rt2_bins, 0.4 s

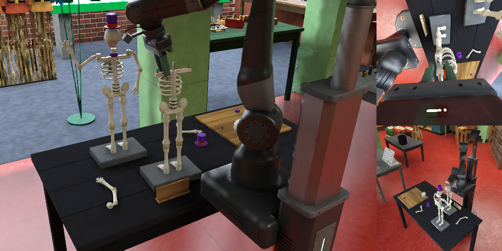R 398 122 428, -3 -26 -96, 100 -9 -1, 27. Base. Camera -631 731 814, 74 -51 -44, -56 -83 3

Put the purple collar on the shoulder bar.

0 129 131 137 128 128 128 193 128 128 128
